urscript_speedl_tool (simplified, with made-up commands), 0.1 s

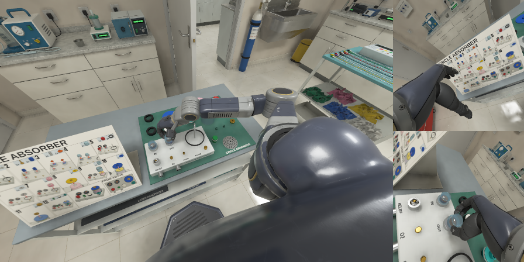R -137 529 351, -4 100 -6, -92 -1 40, 29, tips 15 23 124, 24 67 126, 6 67 125, -10 43 56, -22 42 50. L -464 321 -12, 0 100 0, 50 0 -86, 96, tips 15 12 123, 21 -106 124, 4 -106 125, -13 -107 122, -28 -104 102. Base. Head -30 54. Camera 630, 0 81 59, 100 0 0

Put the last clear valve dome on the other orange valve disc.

right: speedl(in_tool([0.000, -0.002, 0.013, 0.00, 0.00, 0.00]), a=5)
right: rq_move(218)
right: set_thumb([0.000, 0.000, 0.000])
right: set_index([0.000, 0.000, 0.000])
right: set_middle([0.000, 0.000, 0.000])
right: set_ring([0.000, 0.000, 0.000])
right: set_little([0.000, 0.000, 0.000])
left: speedl(in_tool([0.000, 0.000, 0.000, 0.00, 0.00, 0.00]), a=5)
left: rq_move(0)
left: set_thumb([0.000, 0.000, 0.000])
left: set_index([0.000, 0.000, 0.000])
left: set_middle([0.000, 0.000, 0.000])
left: set_ring([0.000, 0.000, 0.000])
left: set_little([0.000, 0.000, 0.000])
set_base([0.000, 0.000, 0.00])
set_head([0.00, 0.00])
